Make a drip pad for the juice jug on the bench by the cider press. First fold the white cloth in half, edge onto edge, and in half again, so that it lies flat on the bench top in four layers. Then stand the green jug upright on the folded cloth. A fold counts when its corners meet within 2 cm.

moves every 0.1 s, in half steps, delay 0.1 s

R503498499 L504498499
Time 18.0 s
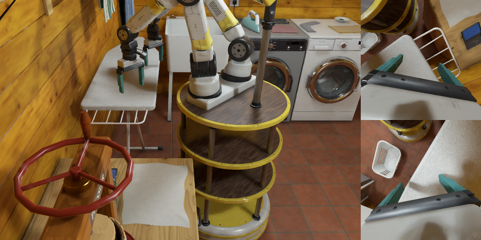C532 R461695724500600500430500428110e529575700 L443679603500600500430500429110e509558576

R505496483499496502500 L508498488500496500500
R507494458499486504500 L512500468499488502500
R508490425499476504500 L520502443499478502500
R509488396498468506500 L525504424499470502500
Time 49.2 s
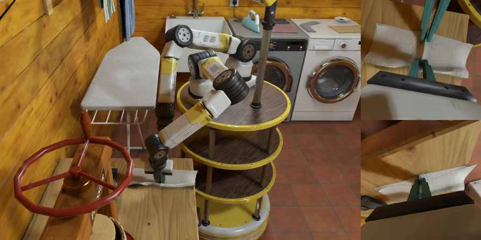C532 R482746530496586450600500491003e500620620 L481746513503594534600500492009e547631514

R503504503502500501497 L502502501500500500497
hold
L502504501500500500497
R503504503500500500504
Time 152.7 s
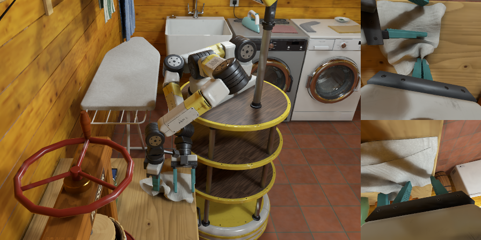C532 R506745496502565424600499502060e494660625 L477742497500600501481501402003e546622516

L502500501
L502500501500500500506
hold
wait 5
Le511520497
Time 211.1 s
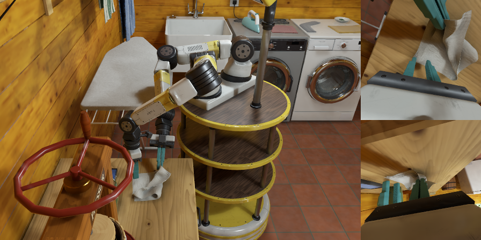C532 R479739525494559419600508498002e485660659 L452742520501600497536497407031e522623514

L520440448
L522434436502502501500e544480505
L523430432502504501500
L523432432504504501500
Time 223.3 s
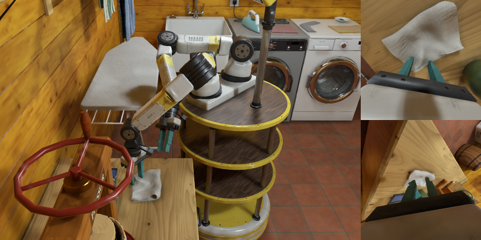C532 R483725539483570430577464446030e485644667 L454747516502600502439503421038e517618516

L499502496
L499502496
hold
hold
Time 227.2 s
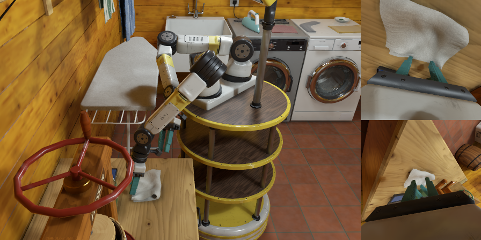C532 R483725539484570430577464446030e485644667 L451746502476597492520497402065e526615516

L504502493
L505502491498502499506
L505502491
L504502493498500499500
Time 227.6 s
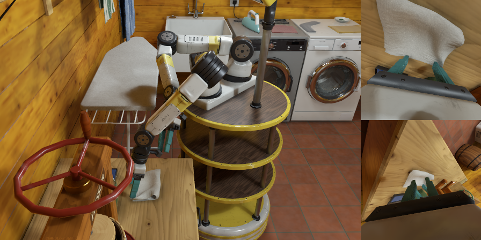C532 R483725539484570430577464446030e485644667 L451746501476597492520497402077e527616516

L504504493
hold
hold
hold
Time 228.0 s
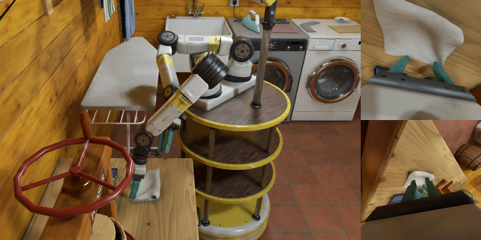C532 R483725539484570430577464446030e485644667 L451746500476597493520497402077e528616516

L506502495498500499505
L504502493
L504502495
hold
hold
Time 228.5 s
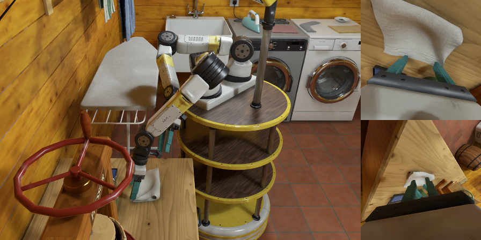C532 R483725539484570430577464446030e485644667 L451746499476597493520498402082e528617516

L502498499
L502484499
L504468499
L508458502
L512456508501498496500
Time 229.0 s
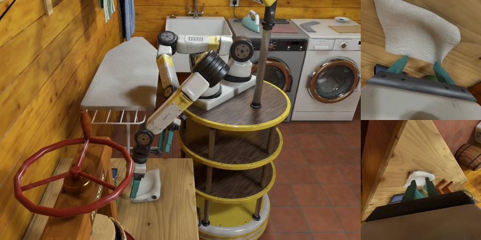C532 R483725539484570430577464446030e485644667 L452742499476597492520497402082e530612517

L530450518505494489500
L548444527508490481500
L558440530509488478500
L559438533509488478500
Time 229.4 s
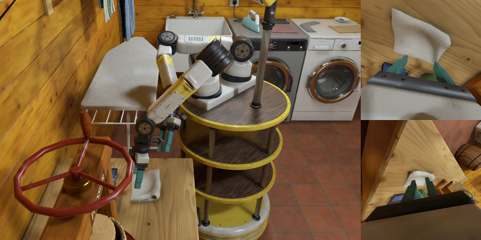C532 R483725539484570430577464446030e485644667 L457732502484598494524498403082e531605521

L554444529510488480500
L545456524509490484500
L527476515505496491500
hold
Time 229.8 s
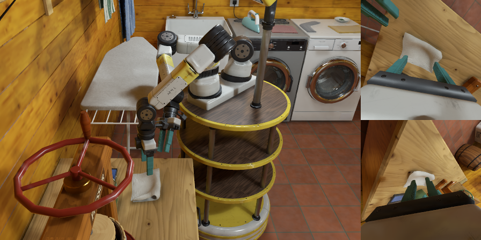C532 R483725539484570430577464446030e485644667 L469720509499600500533500405082e534594527

L502498501501500498500
hold
hold
R497480503501492502500 L490482486498498508507
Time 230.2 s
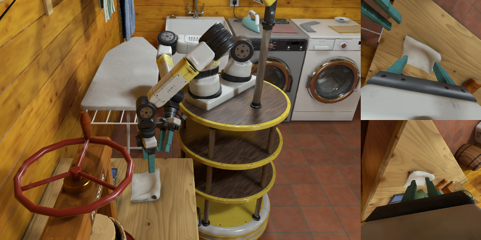C532 R483725539484570430577464446030e485644667 L469720509500600500532500405082e534594527

R491462510505486504500 L471462472495498517519
R488450513509484505500 L455446461490498526500
R488450513509482505500 L449438455489496530528
R486452512507484504500 L449444455489496530500
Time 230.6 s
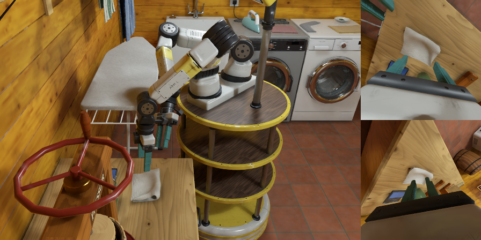C532 R481719540488572432582468452030e487629665 L463713504489599496534500406092e537592529

R486458512505486504500e535404467 L452456458490498526500
R486462512507488504500e516462503 L450462458490498526500
R483460520510488503500e495510538 L441470448489498528500
R485456527510486503500e487530555 L430480443489498530500
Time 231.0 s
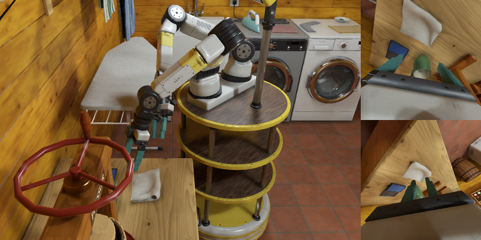C532 R476709543492575434587473459030e493609660 L452702494470594488536499407110e542591530

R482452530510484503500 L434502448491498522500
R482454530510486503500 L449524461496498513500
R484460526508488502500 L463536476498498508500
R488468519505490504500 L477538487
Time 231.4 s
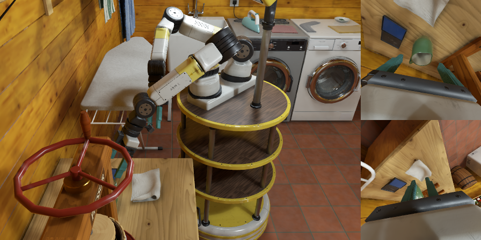C532 R472699549497579439592478467030e491614671 L438703484455588482537500407110e539598525

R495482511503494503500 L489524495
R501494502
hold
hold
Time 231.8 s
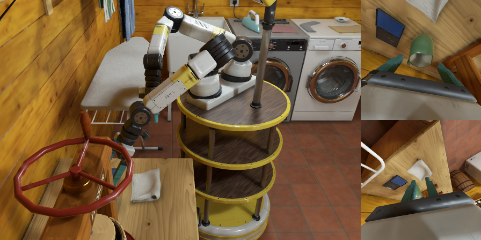C532 R470695552499581441594480471030e491614674 L434708482454587481538500407110e535602523

hold
L515498527501504496490
L527496556503508490474
L537492578505512485500
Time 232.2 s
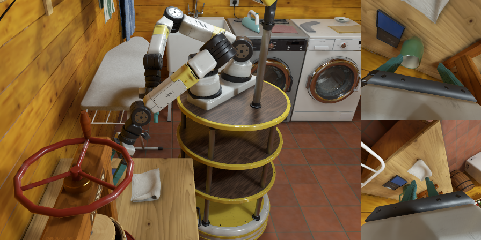C532 R470695552499581441594480471030e491614674 L436708486456588483536500407110e535598525

L543496591505514483460
R502498501 L543516593505516483465
L537538585506514481483
L524562564505510485500
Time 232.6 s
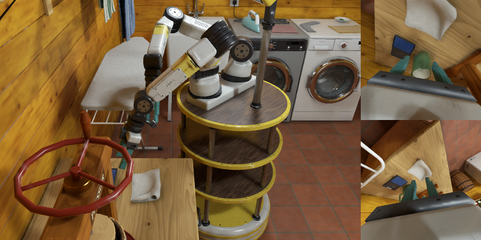C532 R470695552499581441594480471030e491614674 L443709502464593489527499404069e535592529

L513580540503508490497
L507592525502506494500
L504592520502504494497e458556466
L505582518502504494500e479570460
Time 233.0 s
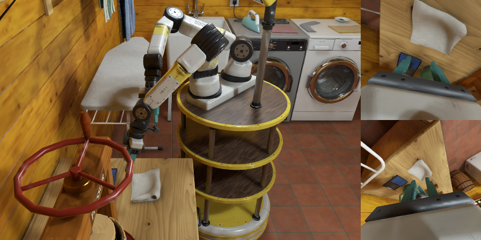C532 R470695552499581441594480471030e491614674 L446728513472596493520499402059e524599524

L504572514502504494500e488570465
L504552507e491552476
L503534505e500542481
L504526501e509540484
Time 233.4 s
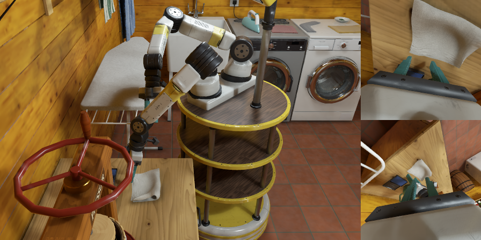C532 R470695552499581441594480471030e491614674 L447743516475597495518500402060e522611518

L502522501e509536486
L500512500
L502504501
hold
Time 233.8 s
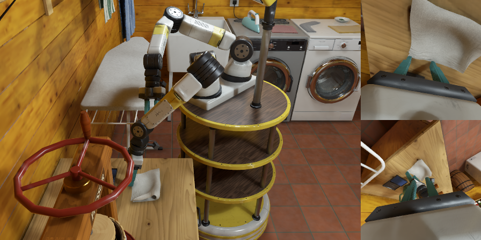C532 R470695552499581441594480471030e491614674 L447746516475597495518499402060e524616516

hold
L501502502500500500496
L501502502500500500491
L501502504
L502502507500500500490
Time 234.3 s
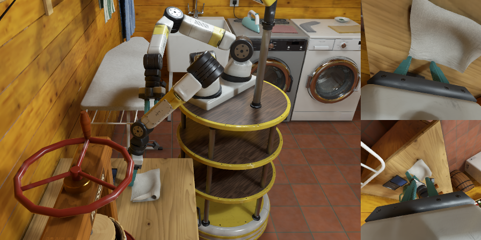C532 R470695552499581441594480471030e491614674 L447746516475597495518499402060e523616516

L502502507
L503502505500500500497
hold
hold
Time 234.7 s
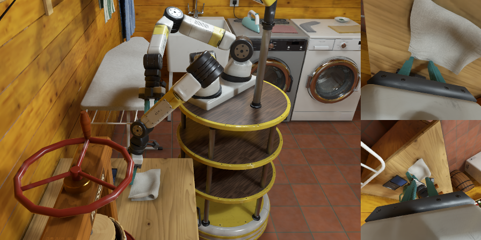C532 R470695552499581441594480471030e491614674 L447746517475597494518499402047e523616516

hold
L502488501
L504474495502500501504
L508470480
L515476465500500500507
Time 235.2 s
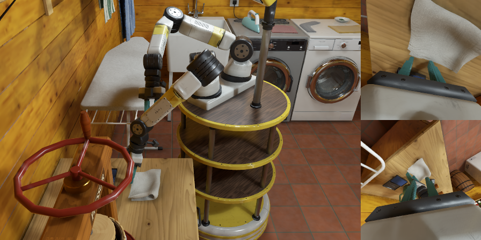C532 R470695552499581441594480471030e491614674 L447743516475597495518500402047e525613517

L515480457
L514484460
L511490476
L504494493
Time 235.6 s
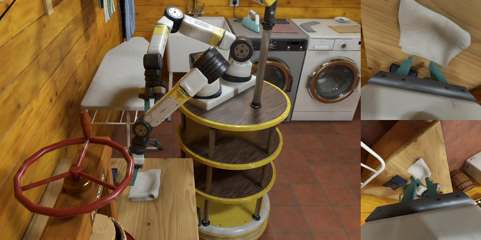C532 R470695552499581441594480471030e491614674 L450740508475597495518499402054e530612517

hold
hold
hold
hold
L501508484498504501500
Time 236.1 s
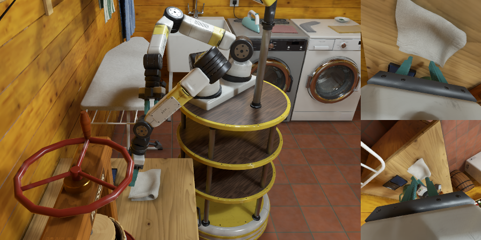C532 R470695552499581441594480471030e491614674 L450739507475597495518499402054e530612518

L499516468496508501500
L499520475
L499522489498502499500
L501522496
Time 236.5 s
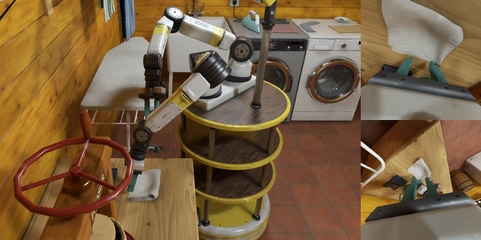C532 R470695552499581441594480471030e491614674 L449743503475597494515498401054e530616516

L502520499
L502512499
L502504501500500500505
L502504499
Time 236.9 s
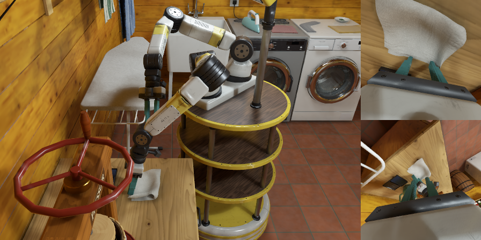C532 R470695552499581441594480471030e491614674 L449746502475597494514497401054e529619515

L504502495500500500510
L504502493
hold
L502502499
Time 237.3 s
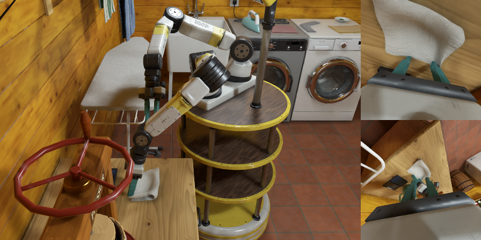C532 R470695552499581441594480471030e491614674 L449746502475597494514498401063e529619515

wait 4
L502484499
L502464499498500501505
L502450494499498504500
L501442490498494506521
